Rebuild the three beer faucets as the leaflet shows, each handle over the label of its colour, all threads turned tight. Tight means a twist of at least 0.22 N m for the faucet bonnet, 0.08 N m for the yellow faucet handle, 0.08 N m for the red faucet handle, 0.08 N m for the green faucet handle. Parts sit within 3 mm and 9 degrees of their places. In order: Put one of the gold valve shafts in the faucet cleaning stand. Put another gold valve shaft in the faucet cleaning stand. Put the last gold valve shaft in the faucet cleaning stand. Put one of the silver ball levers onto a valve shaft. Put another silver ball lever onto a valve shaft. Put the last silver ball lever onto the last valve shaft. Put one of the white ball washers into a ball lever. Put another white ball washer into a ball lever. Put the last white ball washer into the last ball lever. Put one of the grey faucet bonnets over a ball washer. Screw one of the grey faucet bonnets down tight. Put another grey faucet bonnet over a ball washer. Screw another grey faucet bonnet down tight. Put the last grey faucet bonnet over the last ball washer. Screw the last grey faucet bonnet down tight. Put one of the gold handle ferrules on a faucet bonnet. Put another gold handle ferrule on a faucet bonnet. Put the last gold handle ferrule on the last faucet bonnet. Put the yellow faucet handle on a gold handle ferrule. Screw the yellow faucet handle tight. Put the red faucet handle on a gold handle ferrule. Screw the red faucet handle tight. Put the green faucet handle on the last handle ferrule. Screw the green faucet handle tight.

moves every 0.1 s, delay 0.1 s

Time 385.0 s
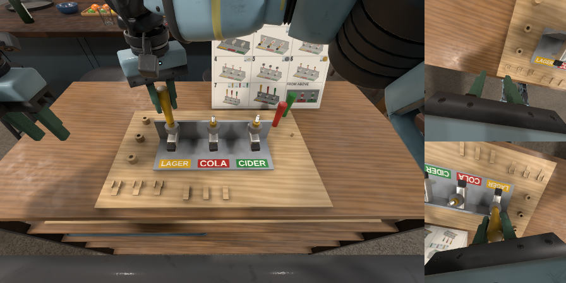C551 R473565328499600500410499456025e542510294 L420562304500600501600500501040e363528255 E500551

R500500500500556500500
R500500500500555499500e498497498
R500500500500553499500
R500500500500552500500e500500500
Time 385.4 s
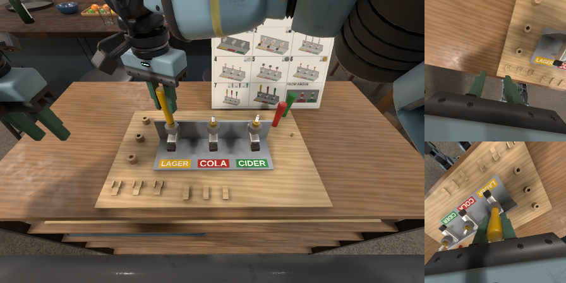C551 R473565328499600500412499548025e542508293 L420563304500600501600500501040e363528255 E500551

R500500500500552500500
R500500500500552500500e500500500
R500500500500551500500
R500500500500542500500e501502501
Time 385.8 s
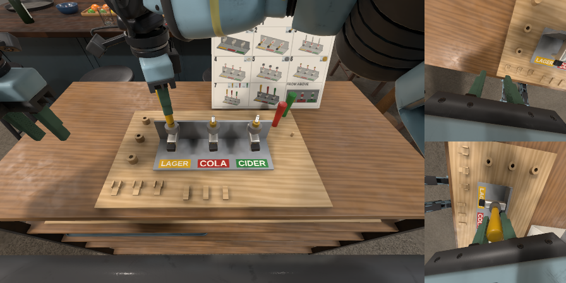C551 R473565328499600500472499596025e541508293 L420562304500600501600500501040e363528255 E500551

R500500500500522500500
R500500500500495500511
R500500500500467500500
R500500500500449500500
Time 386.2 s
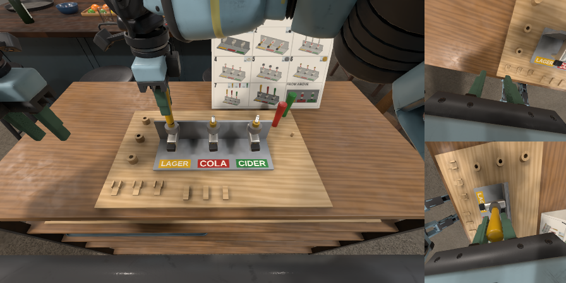C551 R473565328499600500494500600025e542508293 L420562304500600501600500501040e363528255 E500551

R500500500500443500500
R500500500500443500500
R500500500500443500500
R500500500500442500500
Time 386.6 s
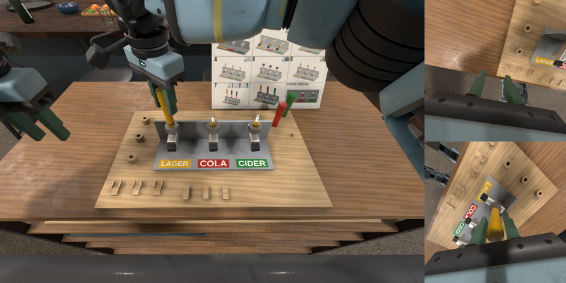C551 R473565328499600500417499556036e543512295 L420563304500600501600500501040e363528255 E500551

R501500500500442500500
R500500500500443500500
R500501500500443500500
R500500500500442500500
